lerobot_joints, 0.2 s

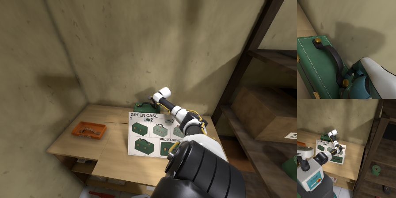R joints 10 57 64 44 -50 18, 411 -706 946, -1 -1 -100, 81 -58 -1, 14, tips 15 27 124, 15 68 126, 7 43 72, -10 40 64, -21 39 59. Torso joints 451. Base. Head -54 37. Camera 40 -78 1568, 47 -65 -60, -81 -58 0
{"j1.pos": 10.0, "j2.pos": 57.2, "j3.pos": 64.0, "j4.pos": 44.4, "j5.pos": -50.3, "j6.pos": 18.4, "grip.pos": 14, "thumb_x.pos": 15.0, "thumb_y.pos": 26.7, "thumb_z.pos": 123.9, "index_x.pos": 15.2, "index_y.pos": 67.8, "index_z.pos": 125.8, "middle_x.pos": 6.7, "middle_y.pos": 43.3, "middle_z.pos": 71.7, "ring_x.pos": -10.0, "ring_y.pos": 40.0, "ring_z.pos": 63.5, "little_x.pos": -21.3, "little_y.pos": 39.1, "little_z.pos": 58.7, "t1.pos": 451.4, "forward.pos": 0.0, "left.pos": 0.0, "turn_left.pos": 0.0, "pan.pos": -54.5, "tilt.pos": 36.7}

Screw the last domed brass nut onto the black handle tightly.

{"j1.pos": 14.2, "j2.pos": 59.1, "j3.pos": 57.6, "j4.pos": 62.4, "j5.pos": -50.0, "j6.pos": -10.5, "grip.pos": 14, "thumb_x.pos": 15.1, "thumb_y.pos": 26.8, "thumb_z.pos": 123.9, "index_x.pos": 14.4, "index_y.pos": 67.3, "index_z.pos": 125.1, "middle_x.pos": 6.2, "middle_y.pos": 43.4, "middle_z.pos": 73.0, "ring_x.pos": -10.0, "ring_y.pos": 40.0, "ring_z.pos": 64.8, "little_x.pos": -21.0, "little_y.pos": 39.1, "little_z.pos": 59.1, "t1.pos": 451.3, "forward.pos": 0.0, "left.pos": 0.0, "turn_left.pos": 0.0, "pan.pos": -54.5, "tilt.pos": 36.7}
